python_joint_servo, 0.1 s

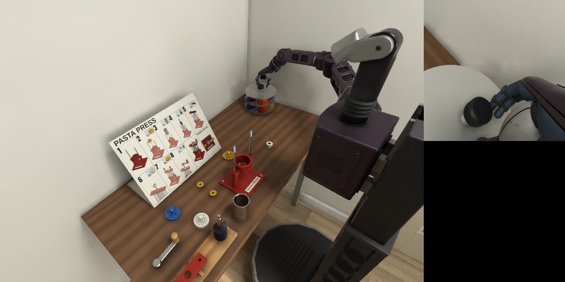R joints 103 57 -112 56 115 -49 -21, 611 -415 139, 0 0 -100, 97 23 0, 34, tips 13 16 105, 20 64 105, 5 63 105, -8 34 56, -18 33 50. Torso joints 597. Base. Camera -47 574 739, 58 -49 -65, -70 -71 -8
arm.servo_j([1.793, 0.992, -1.962, 0.980, 2.001, -0.855, -0.366])
arm.gripper.move(0.034)
arm.move_thumb(0.013, 0.016, 0.105)
arm.move_index(0.020, 0.064, 0.105)
arm.move_middle(0.005, 0.063, 0.105)
arm.move_ring(-0.008, 0.034, 0.056)
arm.move_little(-0.018, 0.033, 0.050)
torso.move(0.597)
base.move(0.000, 0.000, 0.000)

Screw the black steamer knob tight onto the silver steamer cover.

arm.servo_j([1.783, 0.970, -1.954, 0.948, 2.007, -0.858, -0.375])
arm.gripper.move(0.033)
arm.move_thumb(0.012, 0.016, 0.105)
arm.move_index(0.020, 0.062, 0.105)
arm.move_middle(0.005, 0.062, 0.105)
arm.move_ring(-0.008, 0.034, 0.055)
base.move(0.000, 0.000, -0.001)
